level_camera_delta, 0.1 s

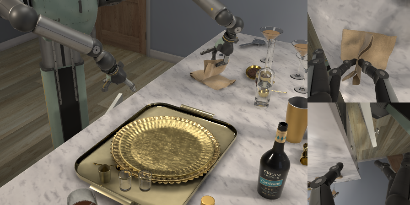R -132 807 1540, 28 78 55, -83 -9 55, 78, tips 0 -49 145, 23 103 129, 0 47 147, -23 102 129. L 315 761 1693, -23 93 28, 59 36 -72, 0, tips 0 7 145, 23 -89 140, 0 -11 147, -23 -89 140. Camera 861, 0 50 86, 100 0 0

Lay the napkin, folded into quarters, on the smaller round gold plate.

R500500501500500500501t500500500i500500500m500500500r500500500 L502504498501500500500t500477486i500500500m500535479r500499499
